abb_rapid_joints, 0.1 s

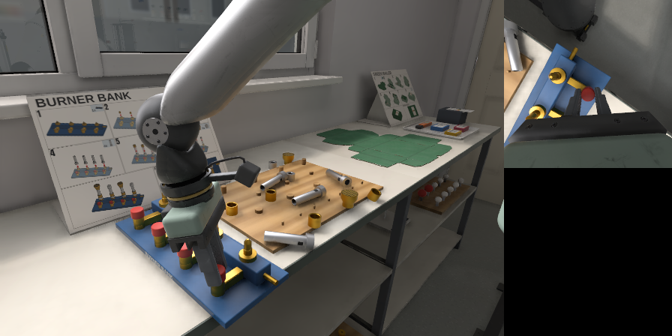R joints 14 58 -13 79 15 59 -2, 565 -202 55, -21 12 -97, 50 86 0, 24. Torso joints 543. Base. Camera 655 156 358, -35 -86 -36, -93 37 1
MoveAbsJ [13.9,58.5,-12.9,78.7,15.4,58.6,-1.7], vmax, fine, tool0;
g_MoveTo 24.4;
Set_torso [543.4];
Set_base [0.0,0.0,0.0];

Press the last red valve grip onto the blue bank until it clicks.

MoveAbsJ [13.9,58.0,-12.8,79.3,15.3,58.2,-1.8], vmax, fine, tool0;
g_MoveTo 38.4;
Set_torso [542.2];
